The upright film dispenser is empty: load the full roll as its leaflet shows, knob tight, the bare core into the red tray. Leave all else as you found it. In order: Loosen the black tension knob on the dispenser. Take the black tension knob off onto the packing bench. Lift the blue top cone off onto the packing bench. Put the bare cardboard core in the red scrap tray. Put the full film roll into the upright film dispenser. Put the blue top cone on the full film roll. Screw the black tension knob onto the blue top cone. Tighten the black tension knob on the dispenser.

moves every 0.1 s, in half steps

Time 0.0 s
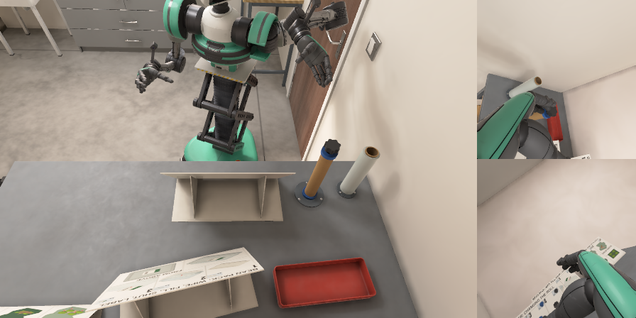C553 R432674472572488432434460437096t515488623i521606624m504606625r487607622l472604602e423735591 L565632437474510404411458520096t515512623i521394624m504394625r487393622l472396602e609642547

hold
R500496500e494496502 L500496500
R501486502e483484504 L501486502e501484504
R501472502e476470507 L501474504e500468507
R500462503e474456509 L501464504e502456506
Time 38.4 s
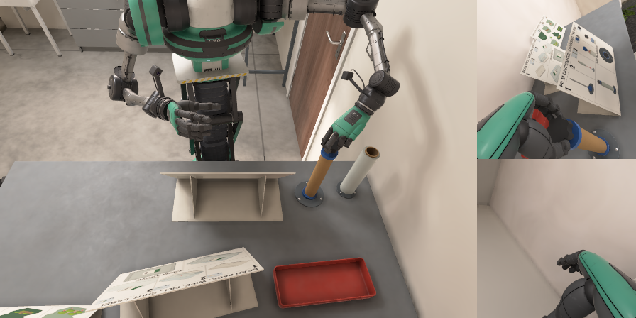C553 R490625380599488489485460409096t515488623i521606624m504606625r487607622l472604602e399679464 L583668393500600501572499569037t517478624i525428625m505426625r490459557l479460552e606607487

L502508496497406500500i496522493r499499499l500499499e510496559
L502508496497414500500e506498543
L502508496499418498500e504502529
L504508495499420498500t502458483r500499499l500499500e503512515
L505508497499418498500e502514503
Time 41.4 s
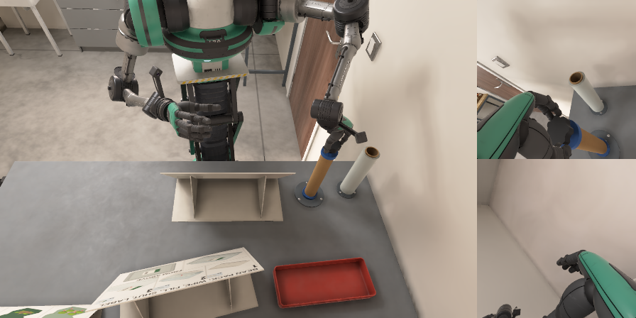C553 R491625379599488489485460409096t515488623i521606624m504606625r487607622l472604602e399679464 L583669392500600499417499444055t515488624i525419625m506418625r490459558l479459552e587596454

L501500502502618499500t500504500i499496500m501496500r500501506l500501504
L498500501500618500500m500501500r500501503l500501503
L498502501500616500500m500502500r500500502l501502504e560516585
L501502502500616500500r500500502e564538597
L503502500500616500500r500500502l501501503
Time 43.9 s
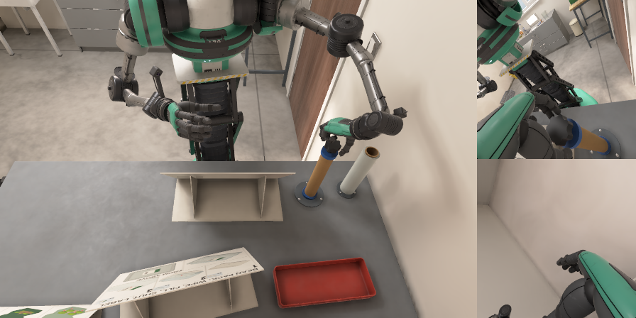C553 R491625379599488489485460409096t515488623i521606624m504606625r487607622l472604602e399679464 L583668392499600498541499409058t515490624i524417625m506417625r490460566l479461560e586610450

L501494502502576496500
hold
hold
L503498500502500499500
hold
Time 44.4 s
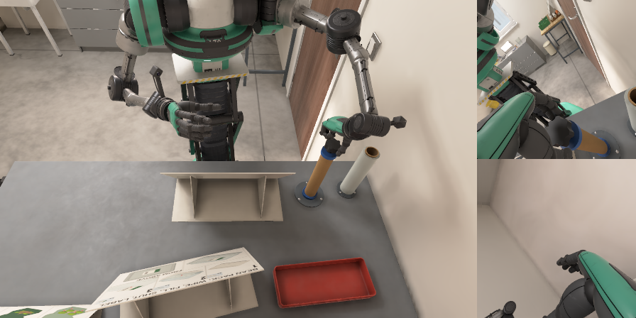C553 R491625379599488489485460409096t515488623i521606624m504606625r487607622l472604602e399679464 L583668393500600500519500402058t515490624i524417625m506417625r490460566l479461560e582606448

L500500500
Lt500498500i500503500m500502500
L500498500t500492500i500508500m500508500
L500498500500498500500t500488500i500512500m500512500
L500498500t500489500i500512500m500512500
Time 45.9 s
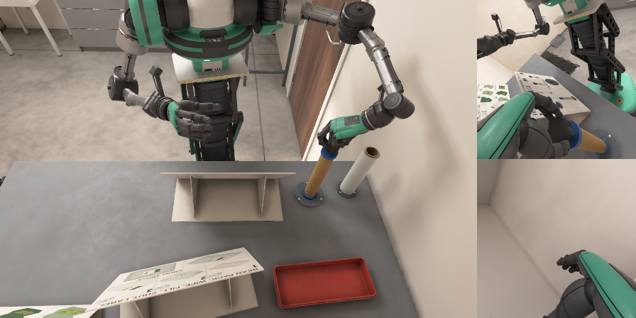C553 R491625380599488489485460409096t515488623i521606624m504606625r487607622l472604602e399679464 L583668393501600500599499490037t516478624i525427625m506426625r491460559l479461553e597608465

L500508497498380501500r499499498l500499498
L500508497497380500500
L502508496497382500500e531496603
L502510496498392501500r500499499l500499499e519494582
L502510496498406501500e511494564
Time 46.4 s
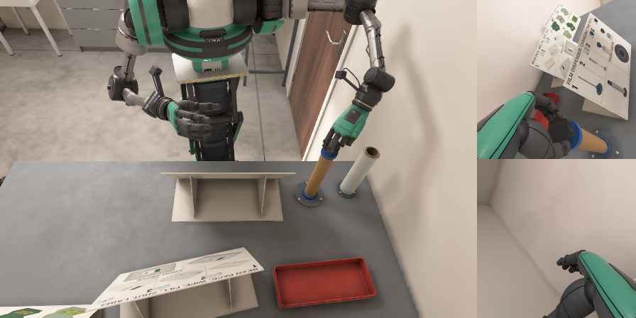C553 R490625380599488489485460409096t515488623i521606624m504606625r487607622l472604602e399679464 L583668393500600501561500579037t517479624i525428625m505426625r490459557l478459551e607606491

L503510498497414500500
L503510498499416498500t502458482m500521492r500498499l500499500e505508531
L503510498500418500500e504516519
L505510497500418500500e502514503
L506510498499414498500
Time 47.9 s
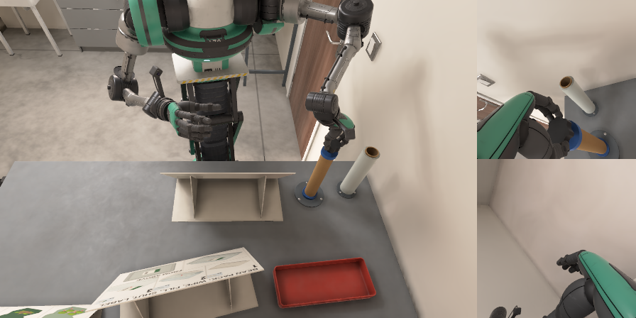C553 R491625379599488489485460409096t515488623i521606624m504606625r487607622l472604602e399679464 L583668392500600499416499446037t515479624i525428625m506426625r490457556l478458551e592602458

L499504506502382499500e445488443
L498502504502410499500
L497498502501456502500e481494484
L498494504
L498490504500500500500
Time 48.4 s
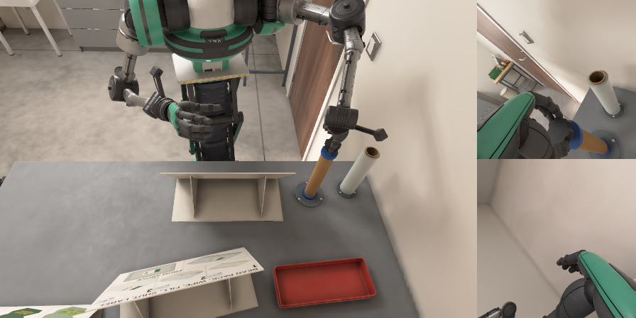C553 R491625379599488489485460409096t515488623i521606624m504606625r487607622l472604602e399679464 L583667393500600499454499411037t515479624i525428625m506426625r490457556l478458551e584599450

L497488502e496486501
Le496492498
hold
hold
L503500500t503465488i497516496m500518494l500500499
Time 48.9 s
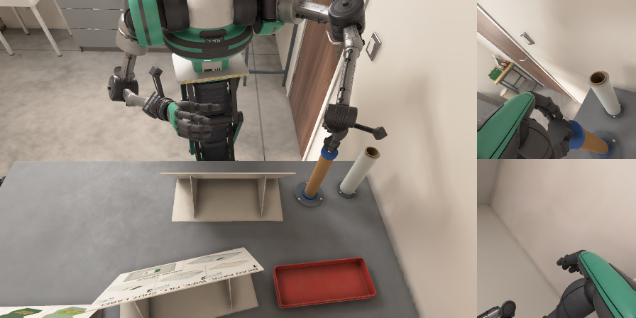C553 R491625379599488489485460409096t515488623i521606624m504606625r487607622l472604602e399679464 L582666393500600500453500412037t515479624i525429625m506426625r490457556l478458551e583598450

Lt503470491i497513497m501516496
hold
L501498502m500516495l501500500
hold
hold
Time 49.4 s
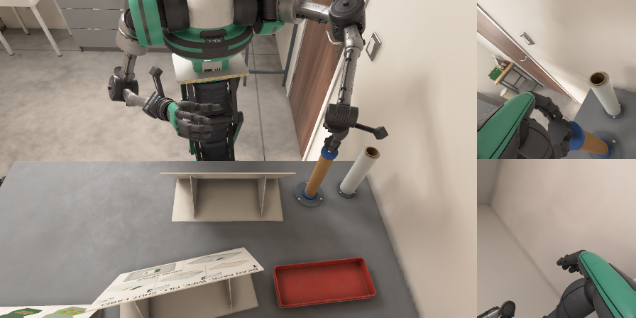C553 R491625379599488489485460409096t515488623i521606624m504606625r487607622l472604602e399679464 L583666393500600500453500412037t515479624i524429625m505425626r490457556l478458550e583598451

L500500500
hold
Le504512499
Le510522503
L500494500
L500480500
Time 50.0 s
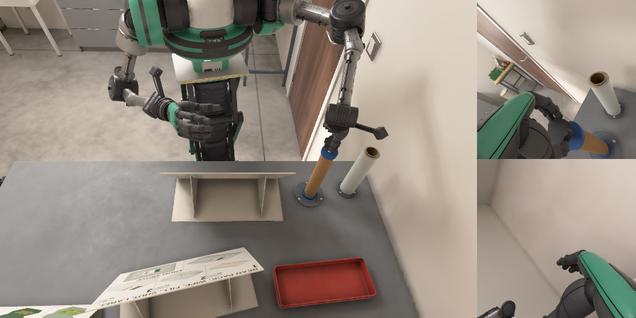C553 R491625379599488489485460409096t515488623i521606624m504606625r487607622l472604602e399679464 L583666393500600500453500412037t515479624i524429625m505425626r490457556l478458550e585600451

L507464507497504495500
L523452525486514483500
L542460546475526471500
L554490562470540465500t503468490i498515496m501518494e577502605
L559520569468550462500t504464487i497518495m500520493e579534618
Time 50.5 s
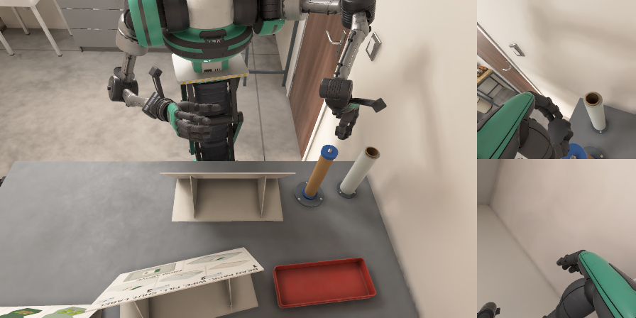C553 R490625379599488489485460409096t515488623i521606624m504606625r487607622l472604602e399679464 L591658400516597483438496422037t515479624i524429625m506425626r490457556l478458550e596596466

L556548566472562464500t504460484i497520494m500522492e568552623
L546570558481574467500t505458483i497521493m500523491e554556631
Re500500500 L524592547498582477500e536566617
Re497500502 L504606534516584484500e521566598
L493610522526582489500e508550573
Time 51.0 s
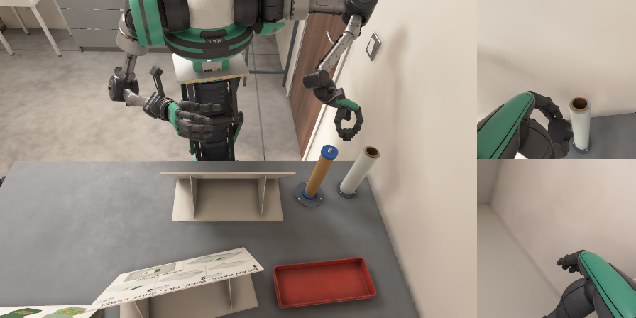C553 R491625379599488489485460409096t515488623i521606624m504606625r487607622l472604602e399679464 L601677413517590459403508478037t515479624i524429625m506426625r490457556l478458550e608611497

L489616515530580491500e500536549
L486620512534578493500e499528530
L488618511534578493500e499520516
L487620509535578495500e498524504
L485618510533578494500e497524490
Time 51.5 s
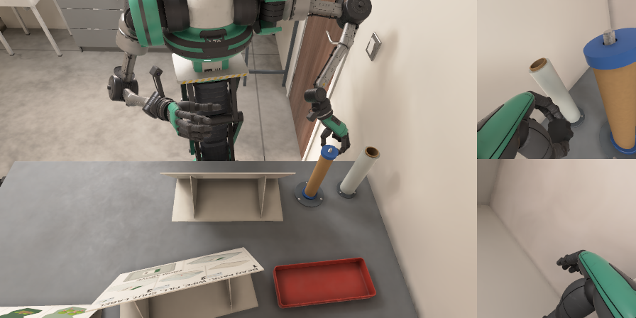C553 R491625379599488489485460409096t515488623i521606624m504606625r487607622l472604602e399679464 L597708417501598482414510550037t515479624i524429625m506426625r490457556l478458550e608619504

L487616509528568495500
L489612505524554495500
L493606505516536498500
L496594501509520499500
L498570501
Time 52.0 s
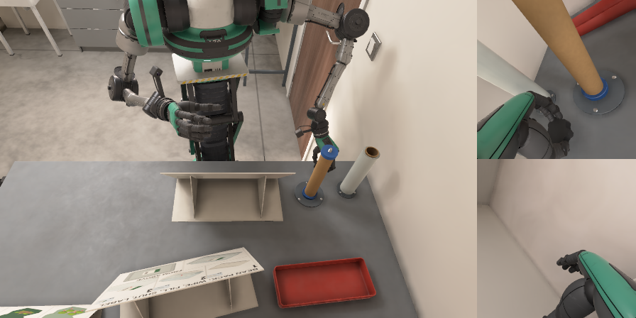C553 R491625379599488489485460409096t515488623i521606624m504606625r487607622l472604602e399679464 L594736420500600500442500582037t515479624i524429625m506426625r490457556l478458550e607626493

L500542500500502500500
L500518500
hold
L501512502
hold
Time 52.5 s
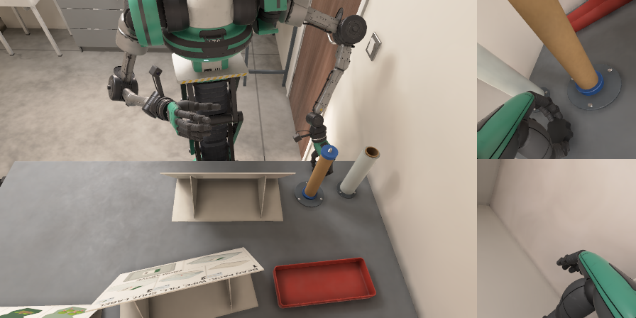C553 R490625380599488489485460409096t515488623i521606624m504606625r487607622l472604602e399679464 L594740419500600499443501582037t515479624i524430625m506426625r490457556l478458550e606628491

Lt504465488i497516496m499517494
L501510502t501486497i499506499m500507498
Lt500501500i500499500m501500500
L501508502t500501500i500499500m501499500
Lt500501500i500498500m500499500
Lt500501500i500498500m500498500
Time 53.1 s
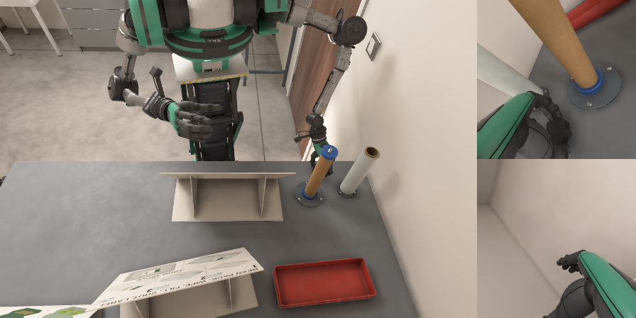C553 R491625379599488489485460409096t515488623i521606624m504606625r487607622l472604602e399679464 L594741419500600500443500582042t515482624i524427625m506424625r490457556l478458550e606629491

L500498500t500505500i500495500m500495500r500501501l500501501
L500484500t500511500i500489500m500489500r500502504l501503503
L500468500t500514500i500485500m500486500r500501503l500501504
L500442500t500515500i499483500m500484500r500502506l501502504
L498420501498498497500t500513500i499486500m500486500r500501504l500501505
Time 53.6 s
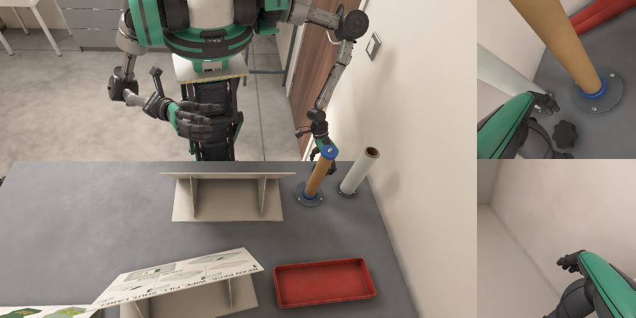C553 R491625379599488489485460409096t515488623i521606624m504606625r487607622l472604602e399679464 L594732419500600499443501582078t515499624i524408625m507406625r490459561l479461555e607626495

L498402504487494492500m500492500r500500504
L499392508476490487500m500498500r500500502l500500503
L497386510468484483500r500500502
L495384506466482483500r500500502l501500502
L493386497470480485500r500500502
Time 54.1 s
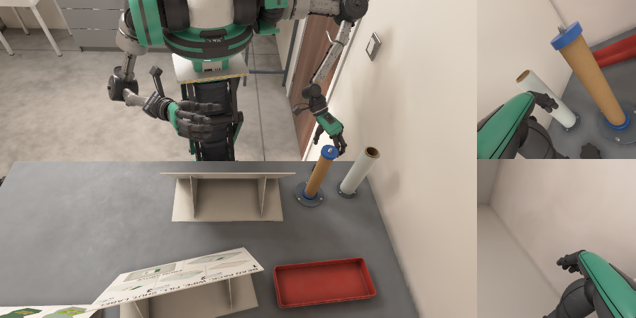C553 R491625379599488489485460409096t515488623i521606624m504606625r487607622l472604602e399679464 L594703420514596477435527571089t515505624i523402625m507401625r490459565l479461559e608619512

L490386485477478489500
L486390466488476496500
L481396452497476502500
L478404437508474511500
L474412425518474519500e502478396
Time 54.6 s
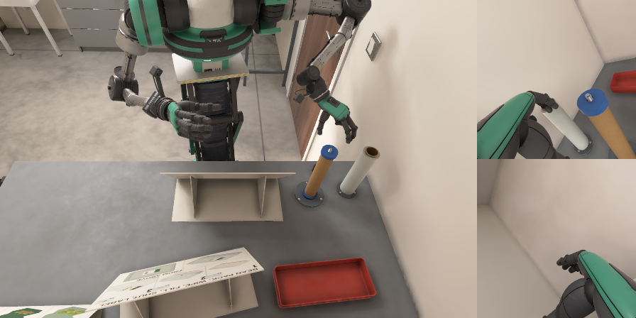C553 R491625379599488489485460409096t515488623i521606624m504606625r487607622l472604602e399679464 L590676409518596477421528554089t515505624i523402625m507401625r490459566l479461560e608617506

Re500500500 L471424415527476525500e492466378
L471436415530480528500
L475458434526486523500
L482470457517490517500
L492486481509496509500
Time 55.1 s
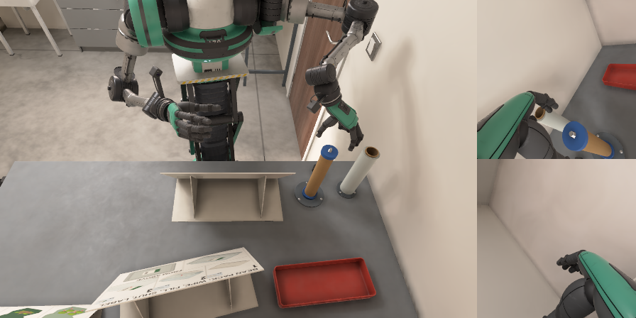C553 R491625379599488489485460409096t515488623i521606624m504606625r487607622l472604602e399679464 L583664393500600499411501545089t515505624i523402625m507401625r490459566l479461560e605610480

hold
L501500502500500500500
hold
Lt500497500i500504500m500502500
L497512500t500491500i500506500m500508500
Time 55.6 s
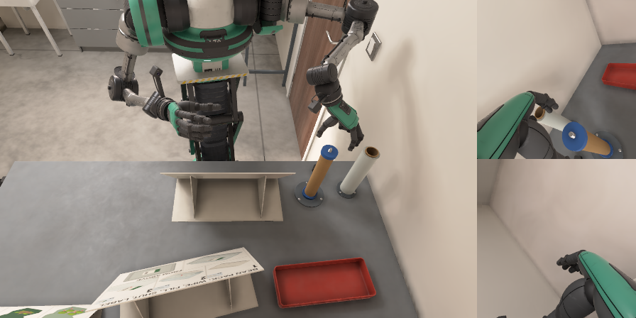C553 R491625379599488489485460409096t515488623i521606624m504606625r487607622l472604602e399679464 L583664393500600500411500545085t515503624i523405625m507402625r490459566l479461560e604610479

L498526501t500489500i500506500m500511500
L500542503t500495500i500506500m500505500
L500552503i500502500
L498548501t500492500i500505500m500503500r500500499l500500499
L500536500t500498500i500502500m500502500r500501500
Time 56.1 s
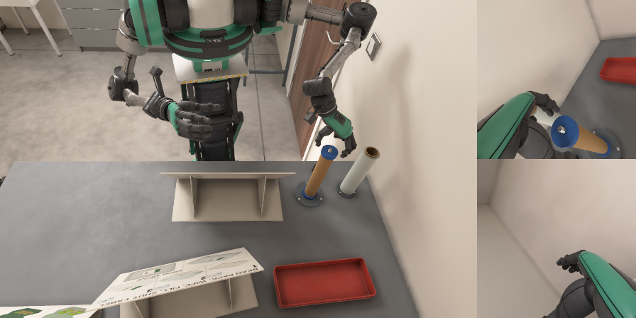C553 R491625379599488489485460409096t515488623i521606624m504606625r487607622l472604602e399679464 L583675393500600500411500545065t515492624i523413625m507411625r490459566l479461559e604614478

L500520500t500494500i500504500m500503500
Lt500502500i501500500m500501500
Lt500502500i500499500l500500501
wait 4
L499498498
hold
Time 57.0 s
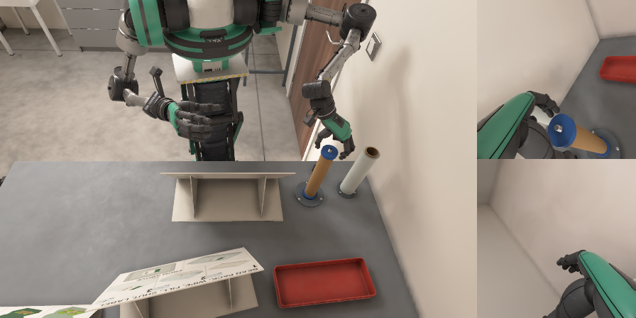C553 R491625379599488489485460409096t515488623i521606624m504606625r487607622l472604602e399679464 L583677393500600500411500545066t515493624i523413625m506413625r490460566l479461560e604615478

hold
hold
Lt500495500i500506500m500505500
Lt500489500i500512500m500511500
Lt500488500i500513500m500512500
Lt500489500i500512500m500512500
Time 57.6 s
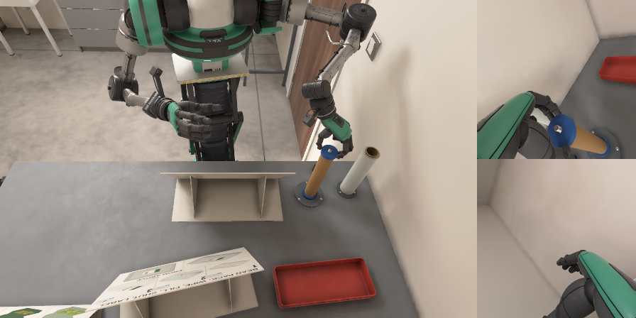C553 R491625379599488489485460409096t515488623i521606624m504606625r487607622l472604602e399679464 L583677393500600500411500545049t515486625i524422625m506423626r490460566l479461560e604614478

L498500501t500501500i501500500m500502500
Lt501484498i499506499m500506498r500499499l500500498
Lt503466491i498515497m499514495r500500497l501500497
Lt505454483i498523494m499521492
L500492500t505456484i498523494m499521492r500500497l501499497
L500476500t505455483i497527493m500524491r500500497
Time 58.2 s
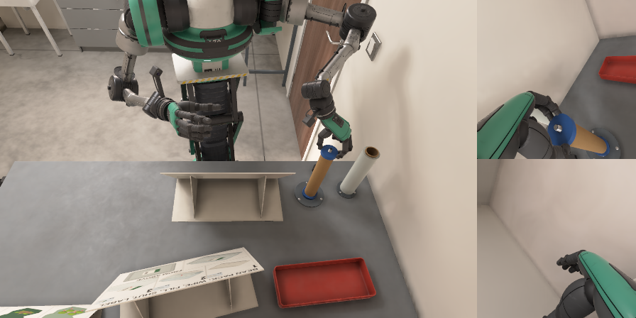C553 R491625379599488489485460409096t515488623i521606624m504606625r487607622l472604602e399679464 L583676393500600500411500545045t515483624i524422625m506424625r490460563l479461557e604614478

L500454500i497527493r500500497l500500498e502480503
Re500500500 L500430500r500500497l500500498e501472504
L489418505494498499500t503460486i498523494m499521493r500500497l500500498e503476508
Re503506500 L467422519482494498500t502467490i498519496m499517495l500499498e504484517
L440438533465490495500t503463488i497522495m499519494r500499498l500499498e507490520
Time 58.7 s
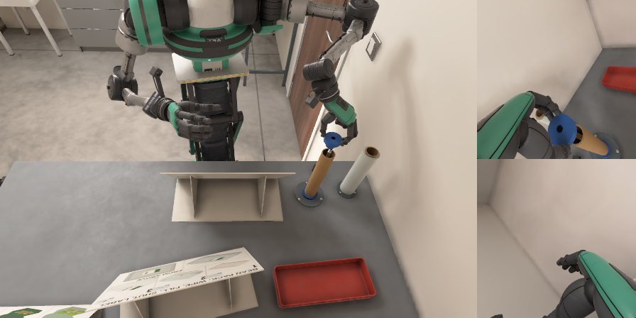C553 R491625379599488489485460409096t515488623i521606624m504606625r487607622l472604602e398678464 L580659394501600493410503544045t515483625i524423625m506424625r491460559l479460553e605609480

L413472550449484494500t504458485i497524494m499521493e503502510
L402506559447482494500t505454482i497526493m499523492r499499498l500499499e496514488
L412550560458480496500r499499499l500499499
L438580547476482500500t504454482
L469606532498488504500r500498499
